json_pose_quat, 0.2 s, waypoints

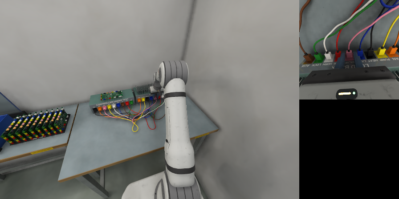R 701 -145 60, 24 -1 -97, 3 100 0, 27. Base. Camera 6 125 644, 74 -23 -64, -30 -96 0
{"arm": {"position": [0.701, -0.145, 0.060], "rotation": [0.122, 0.015, 0.992, -0.001], "gripper": 0.027}, "base": [0.000, 0.000, 0.000]}

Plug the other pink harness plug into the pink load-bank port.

{"arm": {"position": [0.700, -0.145, 0.105]}}
